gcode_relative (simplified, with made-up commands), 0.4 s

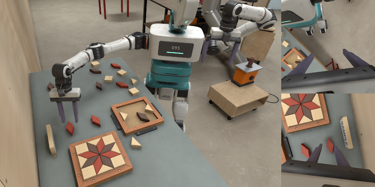R 607 -510 935, 16 4 -99, 16 -99 -1, 52. L 316 198 1172, 0 0 -100, 0 100 0, 128. Base. Camera 1266 -131 1657, -79 -5 -62, -9 99 4

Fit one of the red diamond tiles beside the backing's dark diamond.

T1 G91 G1 X3.6 Y-8.2 Z-12.3 A-0.1 B-0.2 C-0.2 S51.7
